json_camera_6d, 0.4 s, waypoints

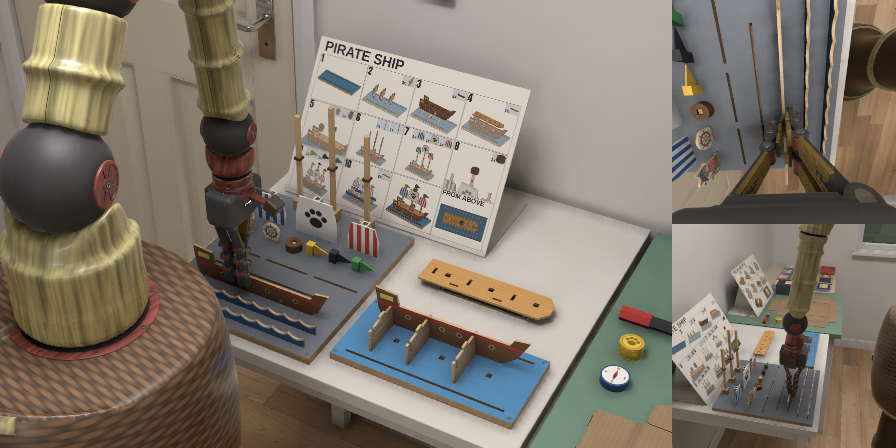R -160 80 1873, 1 81 59, -51 51 -69, 3. Base. Camera 1207, -2 -81 -59
{"arm": {"position": [-0.160, 0.080, 1.873], "rotation": [0.860, 0.291, -0.420, -0.511, 0.512, -0.691], "gripper": 0.003}, "base": [0.000, 0.000, 0.000]}

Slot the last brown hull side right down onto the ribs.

{"arm": {"position": [-0.150, 0.054, 1.844], "rotation": [0.859, 0.288, -0.424, -0.512, 0.517, -0.686], "gripper": 0.000}, "base": [0.000, 0.000, 0.000]}
